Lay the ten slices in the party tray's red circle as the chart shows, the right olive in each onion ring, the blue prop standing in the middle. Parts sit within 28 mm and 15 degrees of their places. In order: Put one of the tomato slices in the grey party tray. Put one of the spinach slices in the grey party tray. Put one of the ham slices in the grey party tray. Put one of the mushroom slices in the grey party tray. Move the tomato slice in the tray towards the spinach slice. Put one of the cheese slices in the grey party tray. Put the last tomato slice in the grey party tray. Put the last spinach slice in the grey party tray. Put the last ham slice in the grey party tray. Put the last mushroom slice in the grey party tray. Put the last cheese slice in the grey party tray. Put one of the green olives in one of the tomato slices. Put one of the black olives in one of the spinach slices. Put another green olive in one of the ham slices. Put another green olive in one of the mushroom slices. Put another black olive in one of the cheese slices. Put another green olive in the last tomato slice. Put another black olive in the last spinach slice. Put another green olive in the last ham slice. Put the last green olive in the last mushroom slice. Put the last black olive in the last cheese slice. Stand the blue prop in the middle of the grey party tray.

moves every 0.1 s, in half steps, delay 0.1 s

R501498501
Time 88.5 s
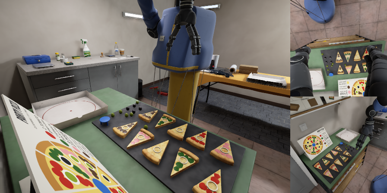C524 R547512439501600501560500420152t500408677i515590678m485590678e475388516

B501501504
B504504514
B508508528
B512512542
B516516555
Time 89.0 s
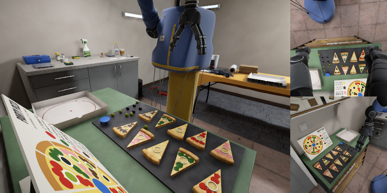C524 R554511435501600501565500424152t500408677i515590678m485590678e477388510

B518518563
B520520570
B521522576
B521523577
B521522574
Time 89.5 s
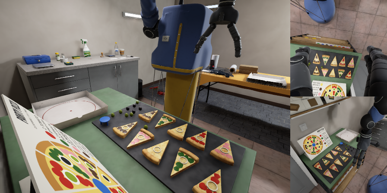C524 R588512420500600501581500442152t500408677i515590678m485590678e494388476

B520520569
B517518561
B515515551
B511511538
B507506524
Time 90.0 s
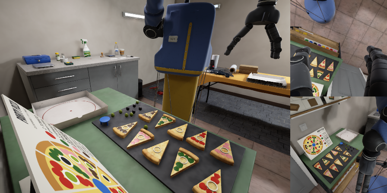C524 R621512414500600501592501461152t500408677i515590678m485590678e519388446

hold
hold
hold
hold
hold
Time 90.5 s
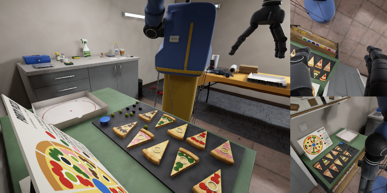C524 R625512414500600501593500464152t500408677i515590678m485590678e523388442

hold
hold
hold
hold
hold
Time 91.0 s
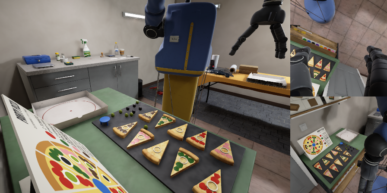C524 R625512414500600501593500464152t500408677i515590678m485590678e523388441

hold
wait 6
R490506496497500497500t500505500i500495500m500495500
R480514488496500496500t500512500i500488500m500488500
R469520480496500496500
R464526474t500510499i500490499m500490499
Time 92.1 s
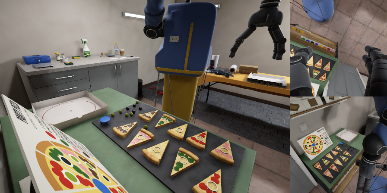C524 R622514412502600499593498464143t500417677i515581679m485581679e520389440

R457532467500502500500t500507499i500489499m500489499
R452538463500504500500t500507500i500489500m500489500e466520483
R443544456500508500500t500506500i500488500m500488500e461524480
R434550450500512500500t500507500i500487500m500487500e455530477
R427554445500512500500t500507500i500488500m500488500
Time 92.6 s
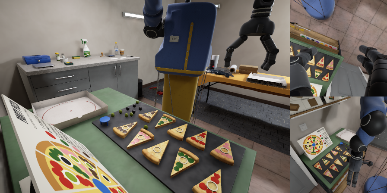C524 R609524401503600499592497460114t500428677i515565678m485565678e511394436

R424558443499512501500t500508500i500488500m500488500
R424556440497512500500t500508500i500488500m500488500
R424558440497510500500t500509500i500488496m500488496e454538481
R423558441499510501500t500509500i500488490m500488490e458536483
R423558441499512501500t500510500i500487484m500487484e459540481
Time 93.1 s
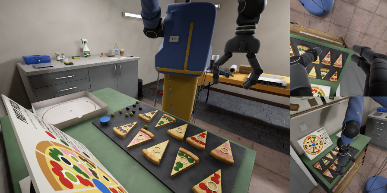C524 R588541385503600499587497451083t500440677i515546676m485546676e498404430

R426556441499512501500t500510500i500488486m500488486e458544480
R426558441499512501500t500511494i500489492m500489492e459546481
R427562443499512501500t500512489i500490497m500490497e463550480
R430564445497512500500t500512484i500494499m500494499e468550481
R438566451497510500500t500513487i500496499m500496499e471550481
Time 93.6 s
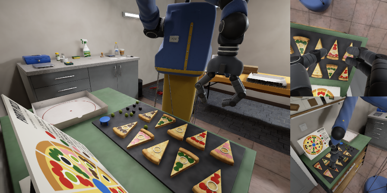C524 R568557370502600499581498441047t500458669i515528660m485528660e487415425

R448566458499510501500t500510493i500498500m500498500e478552480
R462562470499512501500t500507497e486550480
R475560480499512501500t500505499e492550480
R487552490497512500500t500494503e495546483
R497544497497510500500t500503500e499540484
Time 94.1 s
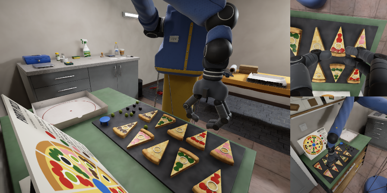C524 R556575361502600499574498433032t500471658i515525660m485525660e482428421

R501534501499508501500
R503524503500506500500
R503512503500504500500
R501502501
hold
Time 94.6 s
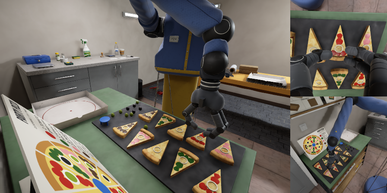C524 R556582361502600498570498429029t500473658i515525660m485525660e481435418

R503498500
R503500500
R501508504
R503518509
R503526506
R503528503500498500500
R503526503e504518493
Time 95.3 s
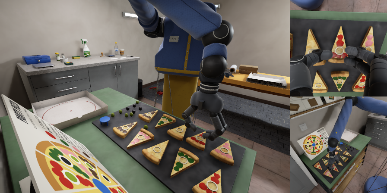C524 R556586361502600498570497429029t500473658i515525660m485525660e481437417

R503520503
R504508501
R503502500
hold
R501498501
hold
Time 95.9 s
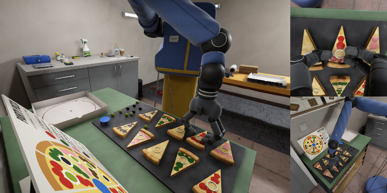C524 R556590362502600498571497429029t500473658i515525660m485525660e482440416

hold
R504496501
R506494503
R504496501
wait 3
Rt500508500i500495500m500495500
Rt500510500
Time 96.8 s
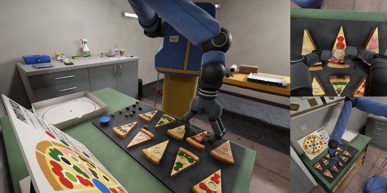C524 R556590362502600498571497430029t500473658i515525660m485525660e482440416

Ri500495500m500495500
Rt500502500i500495500m500495500
Rt500501500i500495500m500495500
Rt500497500i500499500m500499500
Rt500501499i500498499m500498499
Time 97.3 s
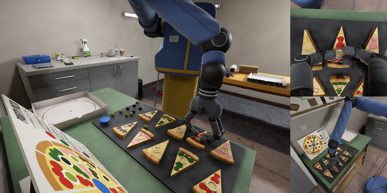C524 R556590362502600498571497430013t500482659i515518660m485518660e482440416

Rt500499500m500499500
Rt500502499i500498499m500498499
Rt500502500i500499500m500498500
Rt500501500
Rt500501501
Rt500501500i500499500
Rt500500501
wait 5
R503496503
R503494503
R503492500
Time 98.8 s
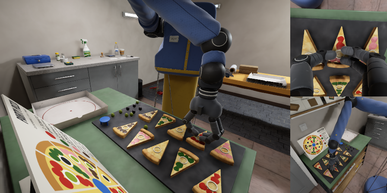C524 R556590362502600498571497430009t500483659i515515659m485515660e482440416

R503486500
R501476501
R496458504
R486446505e483464517
R453446512e460460525
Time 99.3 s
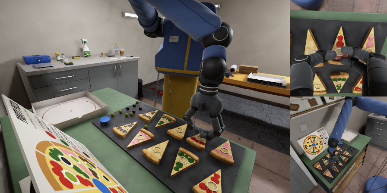C524 R556585362502600498571497430009t500483659i515515660m485515660e481437418

R419456520e435464533
R395474527e415476539
R385488528e412484541
R385496528e410490543
R382496528e413492546
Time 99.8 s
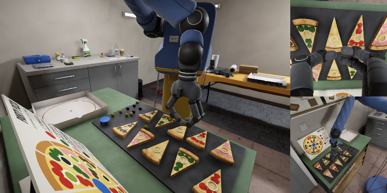C524 R535576367502600498571497430009t500483659i515515660m485515660e463427427

R387498530e417494547
R384498530e420494550
R382496528e422494551
R384498530e426496553
R385498528501502501500e427502554
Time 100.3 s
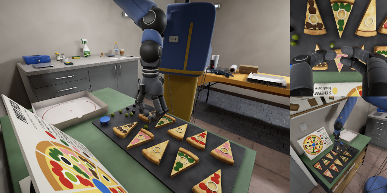C524 R503576375503600498571497430009t500483659i515515660m485515660e440424442

R385498528e430502557
R382496528e434498559
R384496530e439500560
R385498528e441502560
R385498528e446504559
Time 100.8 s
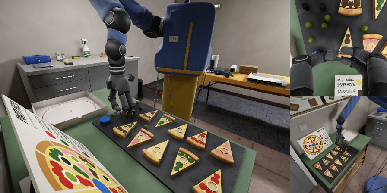C524 R471576383503600498570497429009t500483659i515515660m485515660e421423459

R385496528e448504559
R384498530e450510557
R384496527500502503500e437530564
R389496527e419566574
R388498528e409596584
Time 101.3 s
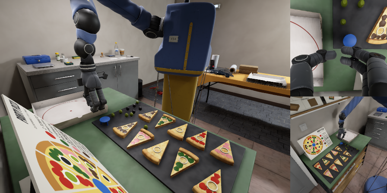C524 R440576390503600498570497429009t500483659i515515659m485515660e406425477

R384500530e414606587
R381498530e427610580
R382498528e447582569
R387498530e470540552
R387500527e477532545
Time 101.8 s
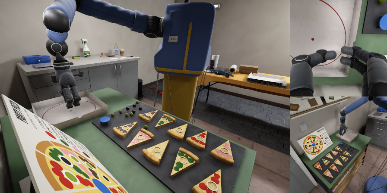C524 R409576398503600498570496429009t500483659i515515660m485515660e386449499

R401508524e478542538
R413522523
R442532515
R469532508
R490520504
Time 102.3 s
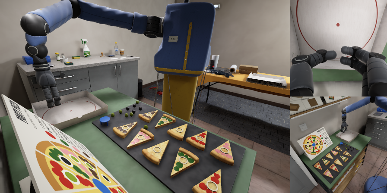C524 R384581404503600498570497429009t500483659i515515660m485515660e381457509

hold
hold
R504496501
hold
hold
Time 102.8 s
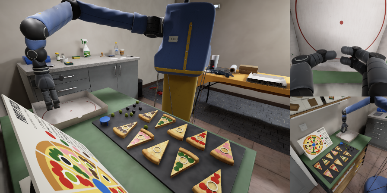C524 R382584405502600498570497428009t500483659i515515660m485515660e381458509

R504496499
hold
hold
hold
R501486501t500493499i500508500m500508500
R506474500t500491499i500510500m500510500
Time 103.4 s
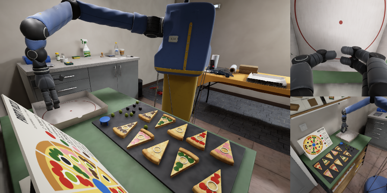C524 R382584405502600498570497429009t500483659i515515660m485515660e381458509

R527472496
R554478489
R582486481e510494470
R603492477e516490456
R616496473e519496448
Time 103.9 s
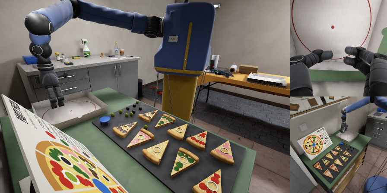C524 R392579402502600498570497429028t500474658i515524660m485524660e382456506

R622498473e519500448
R625498473e522504442
R625496473e526500438
R625496473e530500434
R626496472e535500430
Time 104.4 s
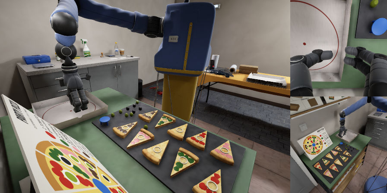C524 R423579395501600498570498428028t500474658i515525660m485525660e388454492

R623498472e536502431
R623498472e539502431
R625496473e545506426
R628496473e549504424
R623498472e553502426
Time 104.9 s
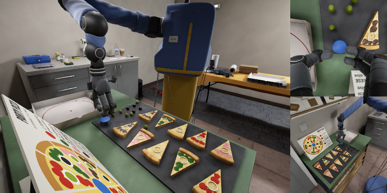C524 R456579386501600498570498428028t500474658i515525660m485525660e399453472

R625498473e556508426
R625496473499498499500e562508426
R622498473e566508427
R625498473e573508426
R626496472e577508427
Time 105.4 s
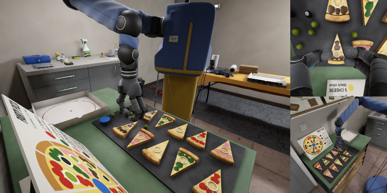C524 R488579378501600498570498429028t500474658i515525660m485525660e416453451

R623496472e579510432
R623498472e581512434
R625498473e584512437
R625498473e591512439
R625498473e593512443
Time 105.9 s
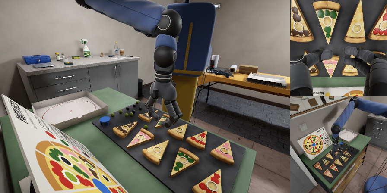C524 R521579370501600498570498429028t500474658i515525660m485525660e438454432

R620498474e592512449
R609500477e584514457
R591504481e573516465
R569508485499498499500e558516474
R550510491
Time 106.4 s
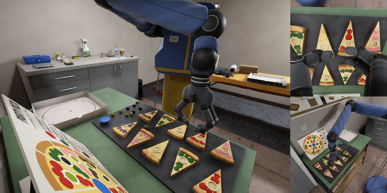C524 R550580363501600498570498429028t500474658i515525660m485525660e462457418

R527508496
hold
hold
hold
hold
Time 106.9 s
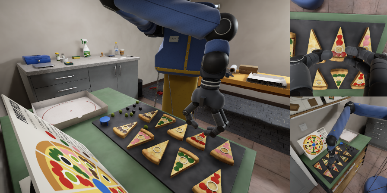C524 R556581362502600498571497430028t500474658i515525660m485525660e468458416

hold
R500498503
hold
hold
hold
R503512500
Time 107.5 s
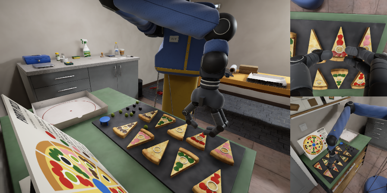C524 R556581362502600498571497430028t500474658i515525660m485525660e467458416

R501524499
R500532500
R501530501
R503526503
R503520500
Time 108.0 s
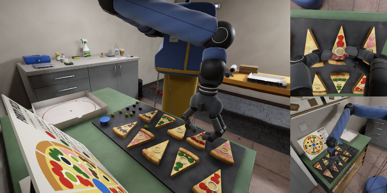C524 R556588362502600498571497430028t500474658i515525660m485525660e467463415

R503510500
hold
hold
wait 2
R501500501
hold
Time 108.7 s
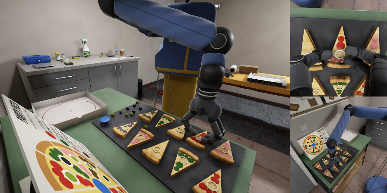C524 R556591362502600498571497430028t500474658i515525660m485525660e468465415

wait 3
R504500501
hold
R501500501
hold
hold
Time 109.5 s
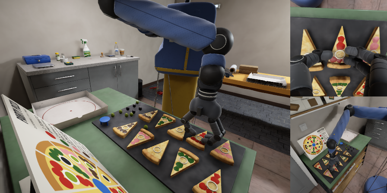C524 R556591362502600498571497430028t500474658i515525660m485525660e468465415

Rt500499501
R503500500
hold
Rt500499501
R503500503
hold
hold
R501500501
R501502501
hold
hold
Rt500499502
hold
Rt500498502
hold
R503502500
Rt500498502
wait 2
Rt500507500i500492500m500495500
Rt500509500i500490500
Rt500504500i500496500m500495500
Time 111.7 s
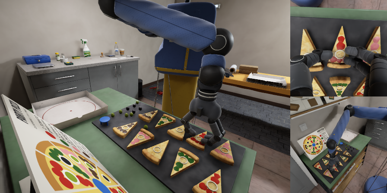C524 R556591362502600498571497430026t500475658i515524660m485524660e468466415

Rt500502500i500496500m500500499
Rt500497500i500499500m500499499
Rt500499500i500498500m500498499
Rt500501499i500497499m500496499
Ri500497499m500496499
Ri500497499m500495499
Rt500502500
hold
Rt500503499i500497499
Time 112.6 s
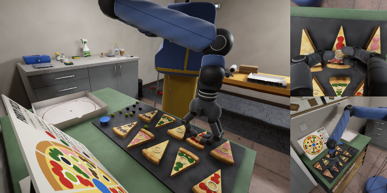C524 R556592361502600498571497430017t500480657i515516660m485521660e468466415

hold
hold
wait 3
R503498503
hold
R501492501
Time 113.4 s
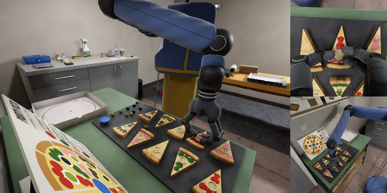C524 R556592362502600498571497430016t500480657i515516660m485520660e468466415

R501482501
R500466503t500503499e500478503
R494450503i500497499e493468507
R473442507i500498499e473464515
R439448515e443468528
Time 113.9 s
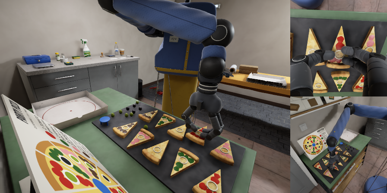C524 R555584362502600498571497430016t500479658i515515660m485520660e467461416

R408460523t500503499e420472539
R391478528e408486546
R385490528e406492550
R382496528i500498499e407496554
R385498528i500497499e410498557
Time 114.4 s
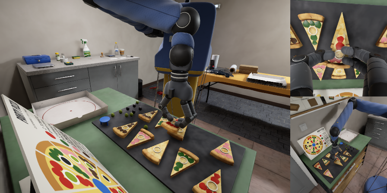C524 R528577368502600497571496430016t500479658i515515660m485520660e445454427

R384498530e413500560
R385498528t500504498m500496498e420498561
R385498528501502501500e423500564
R382498528e426498567
R382496528
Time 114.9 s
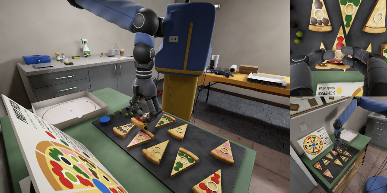C524 R497577376502600498571497429016t500479659i515515660m485520660e422453445

R384496530t500505498i500497499
R382498531e433506574
R384498530e441498574
R382496528
R382496528
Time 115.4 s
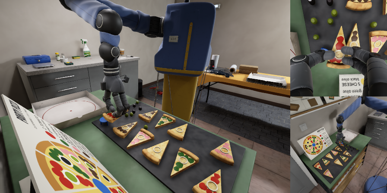C524 R465578384503600498571497429016t500479659i515515660m485520660e404452465

R384496530e453504572
R385498528e458500569
R385496528
R384496530500502503500
R384496530e470508560
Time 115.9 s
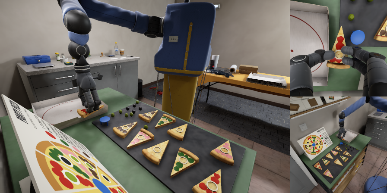C524 R430577393503600498570497429016t500479659i515515660m485520660e389453489

R382496528e474506556
R381496530e477508553
R384498530e480512548
R385500528e484508541
R392506527
